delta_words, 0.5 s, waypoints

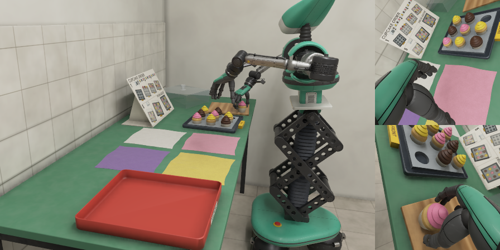R 360 536 2107, 0 100 0, -86 0 -51, 72, tips 15 3 124, 23 90 126, 6 90 125, -10 40 66, -22 39 59. L 180 351 1512, 0 100 -1, 52 -1 -85, 96, tips 15 12 123, 21 -106 124, 4 -106 125, -13 -107 122, -28 -104 102. Base. Camera 585, 1 30 95, 100 -2 0

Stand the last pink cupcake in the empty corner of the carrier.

R up 1 near 1 tipaway 0 close 10t500506500i500497499m500495500r500500500l500500500 L down 1 away 1 tipaway 0 B500500500
